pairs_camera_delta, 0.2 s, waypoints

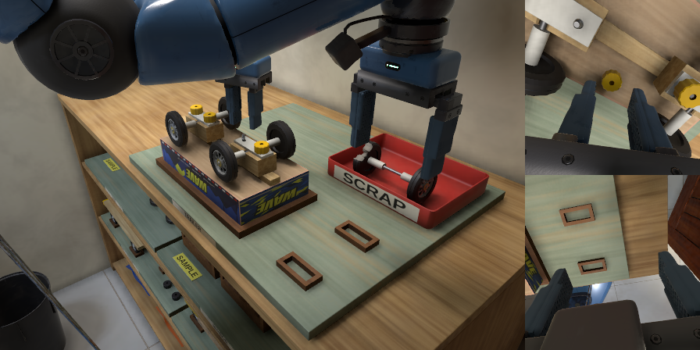R 160 -31 489, 3 86 52, 60 40 -69, 94. L -33 -108 775, 3 85 52, -85 -26 47, 36. Base. Camera 1248, -3 -86 -52

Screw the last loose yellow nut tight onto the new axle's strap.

R: position x=+0 y=+0 z=+0 | L: position x=+0 y=+6 z=+4 rotation rx=+0.1 ry=+0.3 rz=+0.0 | base forward=+0 left=+0 turn_left=+0.0
